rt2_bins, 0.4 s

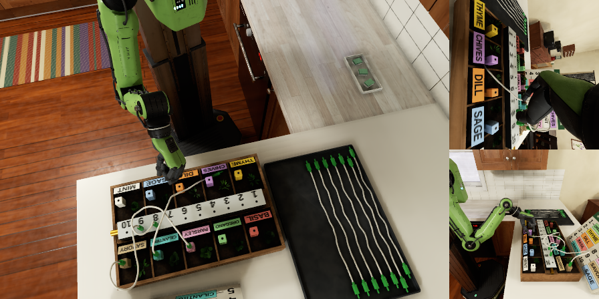R 502 -285 1115, 19 -58 -79, 92 39 -7, 16, tips 15 26 124, 15 68 126, 6 44 75, -10 40 66. Base. Camera 862 -262 1934, -39 19 -90, 49 87 -2

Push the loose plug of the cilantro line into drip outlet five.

0 177 101 146 120 112 123 213 128 128 128 128 128 128 128 128 128 128 128 128 128 128 128
